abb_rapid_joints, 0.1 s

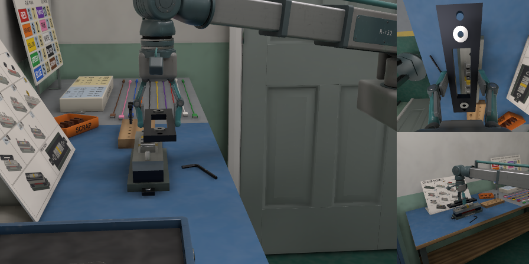R joints -27 98 158 158 0 -98 117, 736 350 973, 0 0 -100, 100 0 0, 58. Torso joints 609. Base. Camera 743 1370 1217, -8 -96 -25, -100 8 0
MoveAbsJ [-27.0,97.6,158.1,158.1,0.0,-97.5,117.0], vmax, fine, tool0;
g_MoveTo 57.6;
Set_torso [608.9];
Set_base [0.0,0.0,0.0];

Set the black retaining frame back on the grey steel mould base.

MoveAbsJ [-23.2,98.2,158.7,158.7,0.0,-98.2,113.2], vmax, fine, tool0;
g_MoveTo 47.8;
